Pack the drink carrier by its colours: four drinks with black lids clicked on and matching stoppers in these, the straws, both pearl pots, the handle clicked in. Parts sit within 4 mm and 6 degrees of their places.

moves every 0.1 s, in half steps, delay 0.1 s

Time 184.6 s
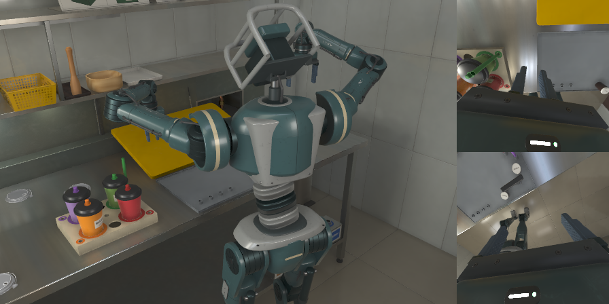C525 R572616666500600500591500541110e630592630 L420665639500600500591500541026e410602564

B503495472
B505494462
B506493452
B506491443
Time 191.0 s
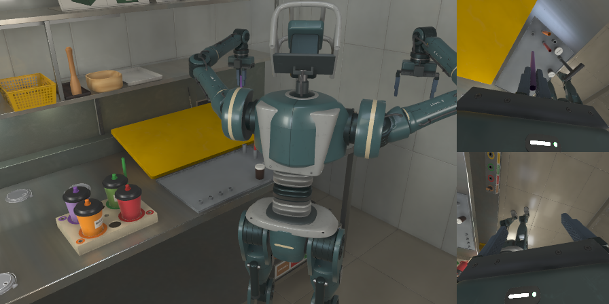C525 R667616616500600500593500464110e683592550 L510632712499600500587501451011e468593651

L429536513502510502500
L443526510502506502500
L461516507500504500500
L478508504
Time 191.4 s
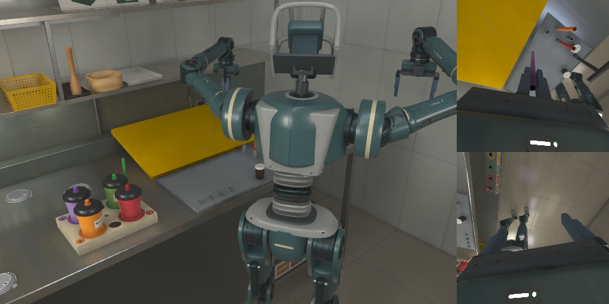C525 R667616616500600500593500464110e682592550 L494640715499600500584501445011e461598648

L490504503
hold
hold
hold
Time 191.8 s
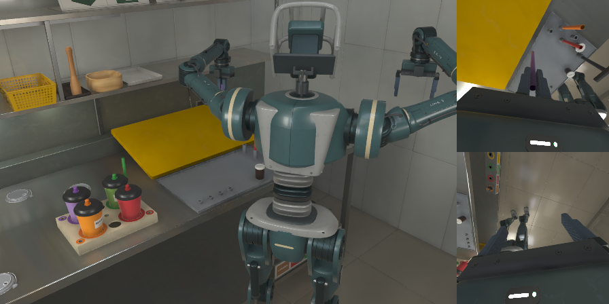C525 R667616616500600500593500464110e682592550 L491641716499600500583501445011e460599648

B499501503
B497504510
B494508520
B491512531
B488516541
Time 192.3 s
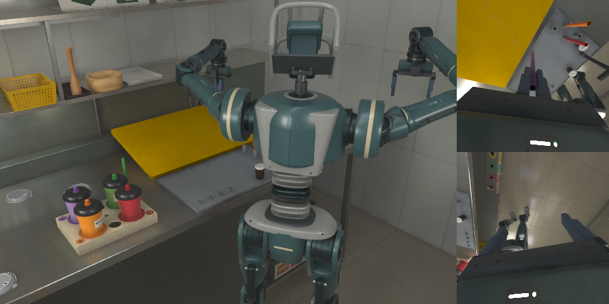C525 R664616619500600500594500467110e681592553 L484641713498600500585501447011e455599644

B485520550
L498500498500502500500 B482523557
B480525564
B478526570
